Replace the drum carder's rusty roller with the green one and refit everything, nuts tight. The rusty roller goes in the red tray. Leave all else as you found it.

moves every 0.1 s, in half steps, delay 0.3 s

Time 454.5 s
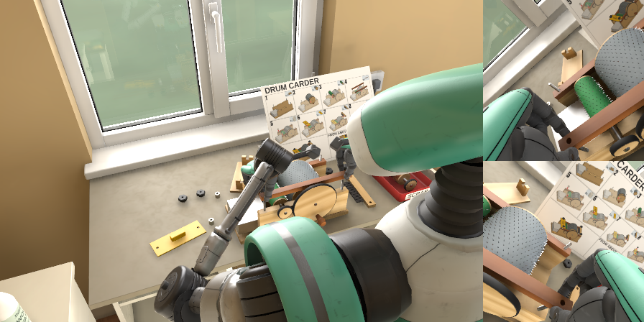C537 R560663450500600500472500596004t516535624i515562625m507545563r490543555l478542551e652619408 L507665435500600500528500404005t516468624i516441625m507455563r490457556l478459551e465654352

hold
Lt502481493
hold
hold
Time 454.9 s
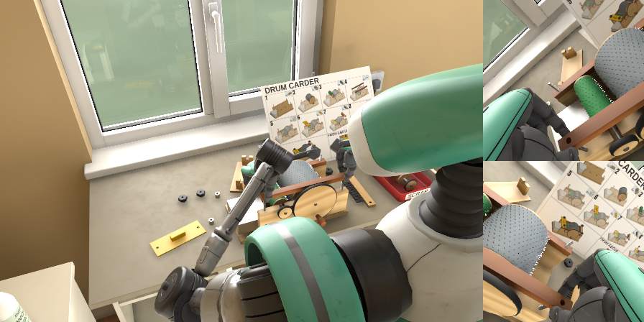C537 R560664450500600500472500596004t516535624i515562625m507545563r490543555l478542551e652619408 L507665435500600500528500404005t516468624i516441626m507455563r490457556l478459551e465654352

hold
R498502499 L500502500
R498504499 L500504500
R499508498 L501508498
R501508498 L501512498
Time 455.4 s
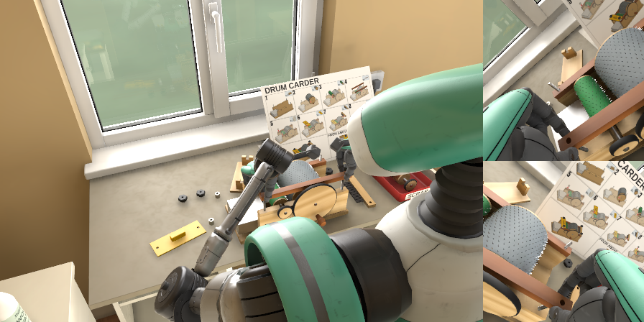C537 R560664450500600500472500596004t516535624i515562625m507545563r490543555l478542551e652619408 L507665435500600500528500404005t516468624i516441626m507455563r490457556l478459551e465654352

R500498500 L500500500
hold
hold
hold
